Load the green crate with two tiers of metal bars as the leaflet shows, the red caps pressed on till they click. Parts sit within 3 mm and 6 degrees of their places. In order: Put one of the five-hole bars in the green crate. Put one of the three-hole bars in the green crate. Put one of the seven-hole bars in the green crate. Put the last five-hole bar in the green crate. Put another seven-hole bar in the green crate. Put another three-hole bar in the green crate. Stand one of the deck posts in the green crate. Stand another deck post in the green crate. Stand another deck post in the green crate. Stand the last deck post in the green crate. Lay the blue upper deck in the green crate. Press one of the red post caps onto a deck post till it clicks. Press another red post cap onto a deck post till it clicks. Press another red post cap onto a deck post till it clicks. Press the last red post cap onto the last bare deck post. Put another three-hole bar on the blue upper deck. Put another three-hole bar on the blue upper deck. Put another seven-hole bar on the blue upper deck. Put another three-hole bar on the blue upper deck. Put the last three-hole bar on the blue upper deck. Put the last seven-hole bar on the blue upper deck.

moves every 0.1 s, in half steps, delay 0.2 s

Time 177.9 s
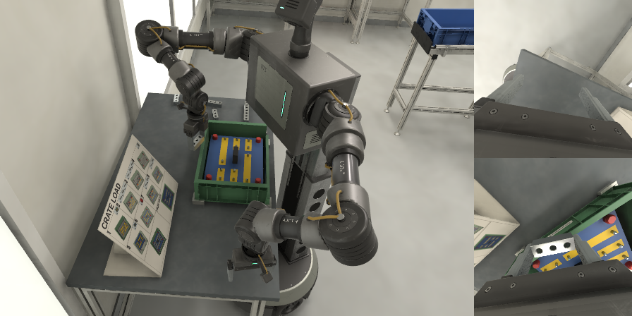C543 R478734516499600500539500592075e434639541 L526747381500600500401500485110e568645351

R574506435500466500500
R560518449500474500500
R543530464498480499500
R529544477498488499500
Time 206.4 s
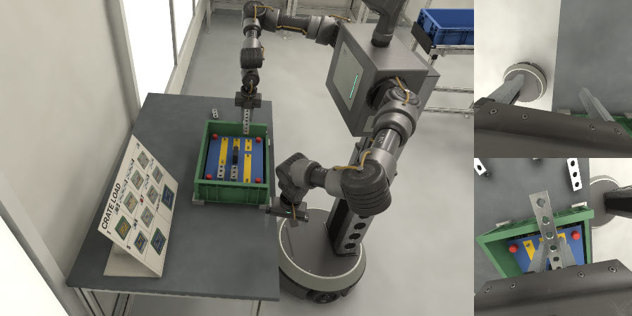C543 R523732557500600500600500494025e528639610 L557747426500600500402500521110e586646383

R434510423
R444522436
R454536449
R467550465e503534445
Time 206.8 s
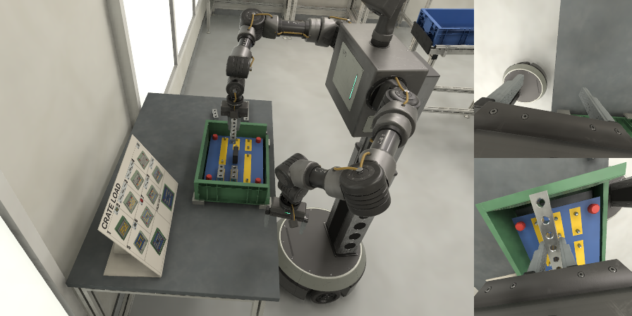C543 R509734540501600500600499494025e527642591 L556747426500600500402500521110e586646383

R478554476e505532457
R487544488
R493528495
R498512499
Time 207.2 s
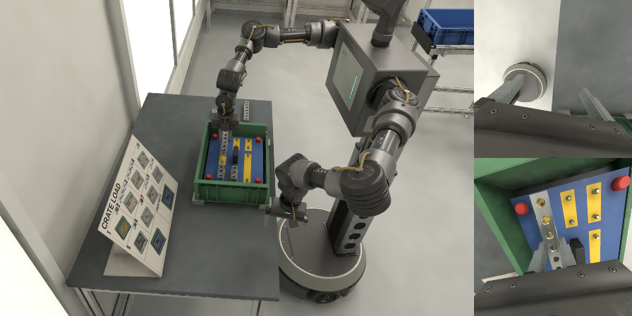C543 R503744534501600500600499494025e528648583 L556747426500600500402500521110e586646383

hold
hold
R502500501
hold
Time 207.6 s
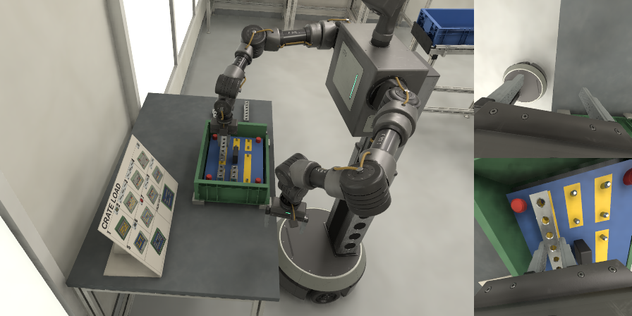C543 R502748533500600500600500494025e528651581 L557747426500600500402500521110e586646383

R502502501
R503504503
R503510503
R501516503
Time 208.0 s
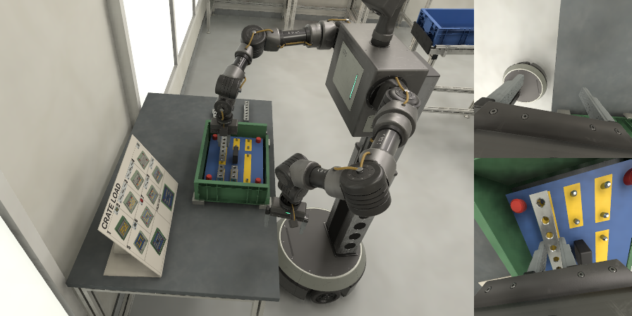C543 R502748533500600500600500494025e528651581 L556747426500600500402500521110e586646383

R500518500
R500516500
R500512500
R500508500
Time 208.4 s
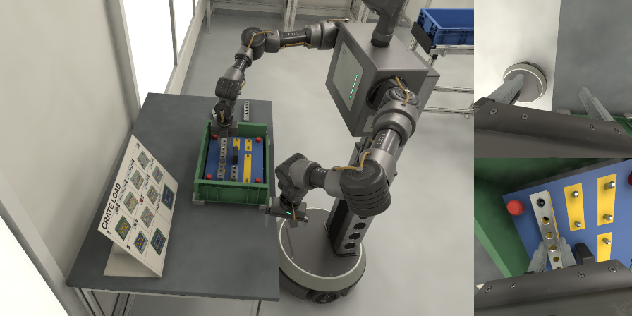C543 R502752534500600500600500494025e528654581 L556747426500600500402500521110e586646383

hold
hold
hold
R502502501500500500515
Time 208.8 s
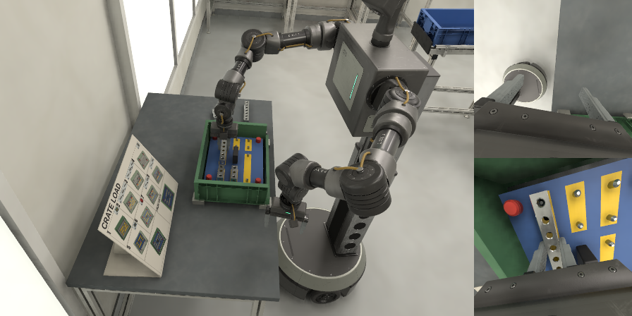C543 R502753534500600500600500494025e528655580 L557747426500600500402500521110e586646383

R502502501500500500513
hold
hold
R500498500
R500490500
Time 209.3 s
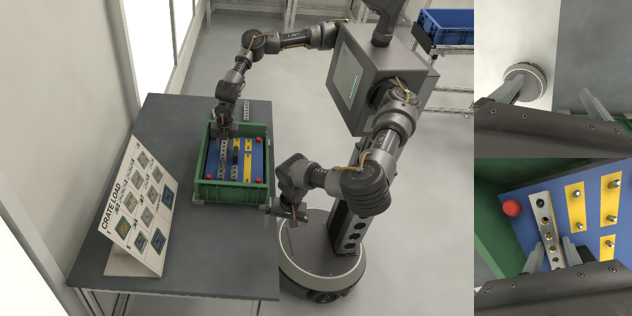C543 R502753534500600500600500494038e528655581 L557747426500600500402500521110e586646383

R499480502
R499462508
R498450514
R494446526500498500500
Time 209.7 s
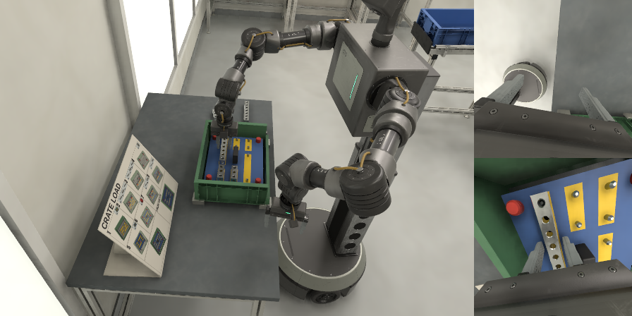C543 R502751534500600500600500494038e528654581 L557747426500600500402500521110e586646383

R493456538500496500500
R490466561501494498500
R487476579501494498500e495472569
R485482595500494500500e501474582
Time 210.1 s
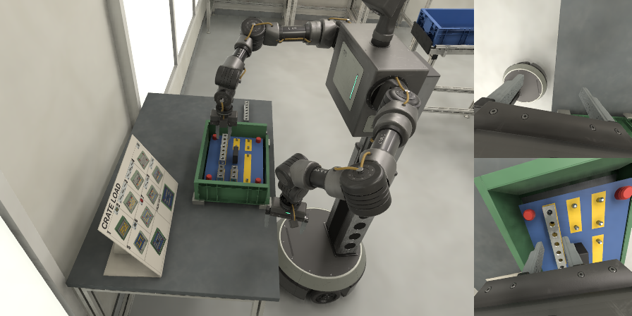C543 R501741540500600500600500496038e527646588 L557747426500600500402500521110e586646383

R484486604500492500500e505476584
R483490605500492500500
R480494606500492500503
R484508604501492498500
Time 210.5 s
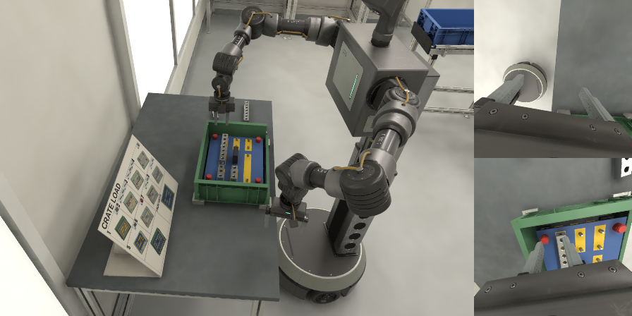C543 R497736563500600500600500502038e528640609 L556747426500600500402500521110e586645383

R483518599500492500500
R483536595500492500500
R485548591500492500500
R485556591500494500500
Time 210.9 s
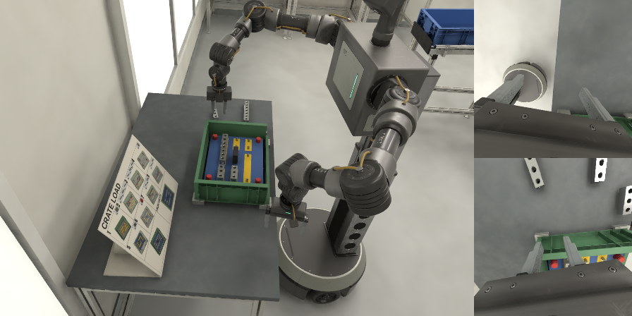C543 R494740584500600500600500508041e531642623 L557747426500600500402500521110e586645383

R485558589500494500500e510528534
R486558587502494501500
R486556581502494501500
R489546569499494502500
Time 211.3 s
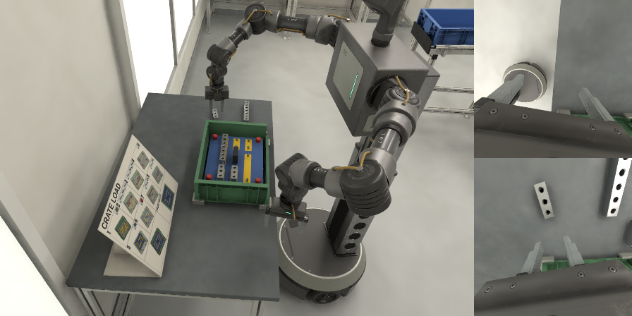C543 R491753603501600500599499513041e534648631 L557747426500600500402500521110e586646383

R492538557e509534521
R493526538500498500500e508530512
R496516524500498500500
R498506510
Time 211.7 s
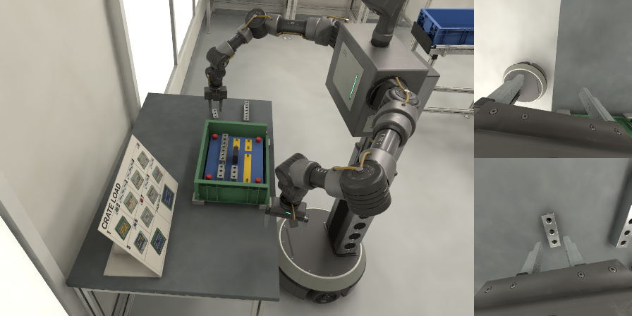C543 R489761615501600500599499516041e536655634 L557747426500600500402500521110e586646383

hold
hold
hold
R500506500
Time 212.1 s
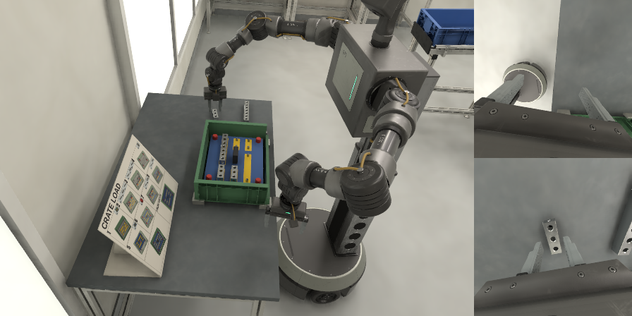C543 R489762617500600500599500517041e536656635 L557747426500600500402500521110e586646383

R499514502
R500528500
R500534500
R502532501
R499520502
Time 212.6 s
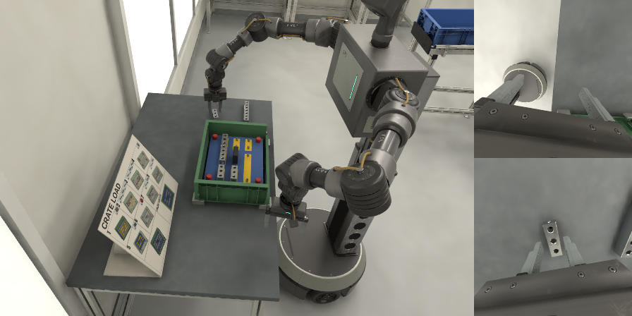C543 R489766617500600500599500517041e536660633 L557747426500600500402500521110e586646383

R500510500
hold
hold
R500500500502500501460
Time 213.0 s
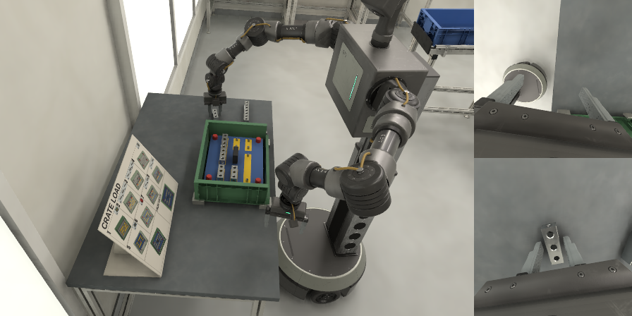C543 R489770617500600500599500517041e536662632 L557747426500600500402500521110e586646383

hold
hold
hold
R500498500
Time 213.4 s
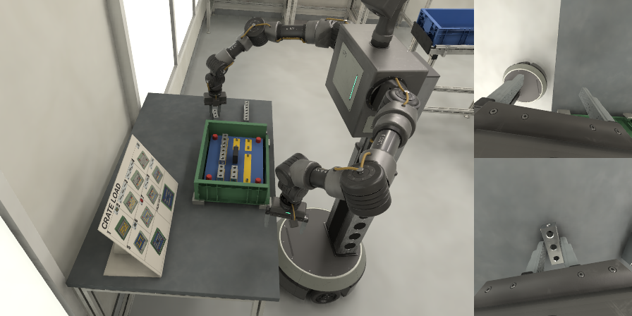C543 R489770617500600501599500517025e536662632 L557747426500600500402500521110e586646383

R500490500
R500480500
R500464500
R502454501
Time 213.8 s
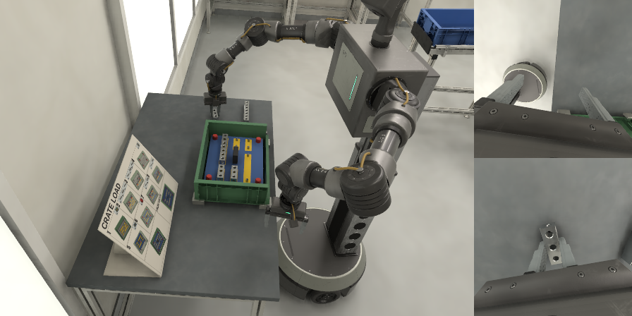C543 R489769617500600501599500517024e536661633 L556747426500600500402500521110e586646383

R502460501
R502472501
R500486500
hold
